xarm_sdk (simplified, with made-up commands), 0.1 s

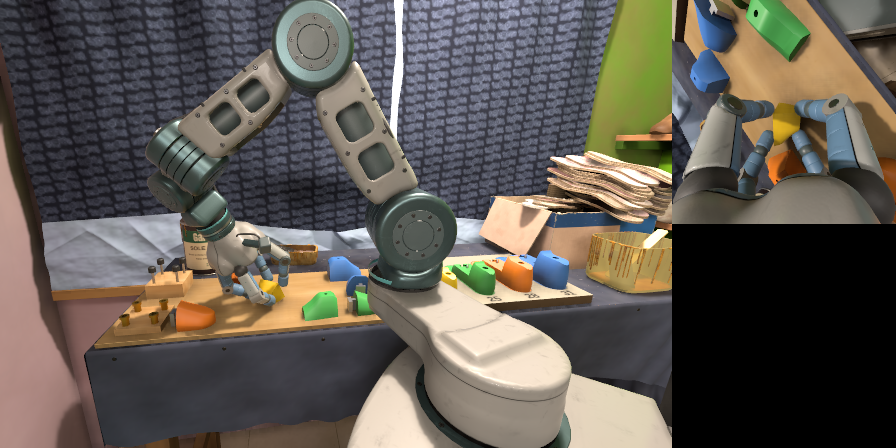R 472 -74 42, -13 -51 -85, 71 55 -44, 42, tips 0 -31 158, 32 0 158, 0 30 158, -32 0 158. Base. Camera 55 339 324, 51 -82 -25, -85 -53 1
arm.set_servo_cartesian([472.5, -74.1, 41.9, -152.5, 17.0, 136.2])
arm.set_gripper_position(223)
arm.move_thumb(0.0, -30.8, 157.6)
arm.move_index(32.3, 0.0, 158.0)
arm.move_middle(0.0, 30.3, 158.3)
arm.move_ring(-31.5, 0.0, 158.1)
base.move(0.0, 0.0, 0.0)

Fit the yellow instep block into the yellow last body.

arm.set_servo_cartesian([472.4, -74.1, 41.8, -152.5, 17.0, 136.2])
arm.set_gripper_position(128)
arm.move_thumb(0.0, -18.9, 153.6)
arm.move_index(16.3, 0.0, 152.0)
arm.move_middle(0.0, 16.3, 152.3)
arm.move_ring(-18.5, 0.0, 152.1)
base.move(0.2, 0.0, 0.0)
